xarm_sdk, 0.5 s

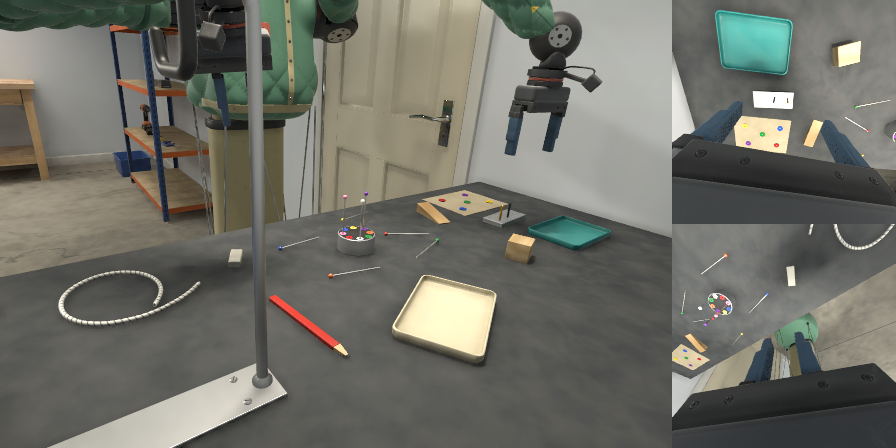R 730 -277 242, -21 15 -97, -28 -96 -9, 31. L 833 305 182, 0 0 -100, 0 -100 0, 110. Camera 1371 -464 327, -80 47 -37, 48 87 5
right.set_servo_cartesian([729.6, -276.8, 241.8, -174.5, 13.9, -15.0])
right.set_gripper_position(236)
left.set_servo_cartesian([833.0, 304.6, 181.8, -179.8, 0.0, 0.0])
left.set_gripper_position(850)

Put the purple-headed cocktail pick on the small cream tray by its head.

right.set_servo_cartesian([780.6, -185.4, 196.7, -172.3, 27.4, -29.5])
left.set_servo_cartesian([832.9, 304.6, 180.3, -179.9, 0.1, 0.0])
